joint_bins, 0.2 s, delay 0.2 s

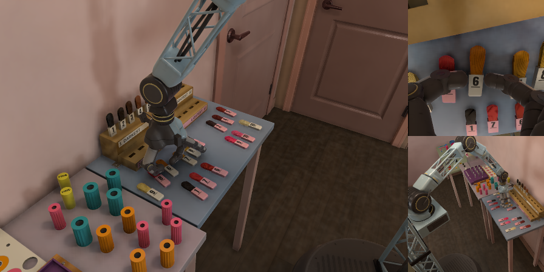R joints -12 69 -15 82 22 33 111, 799 21 811, -2 -4 -100, -55 -83 4, 23, tips 0 -24 158, 30 125 157, 0 22 160, -30 125 157. Torso joints 678. Camera 582 703 1464, 13 -79 -60, -98 -19 5

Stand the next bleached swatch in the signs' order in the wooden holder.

128 127 128 129 128 128 128 30 128 131 128 128 128 128 128 124 128 128 128 128 128
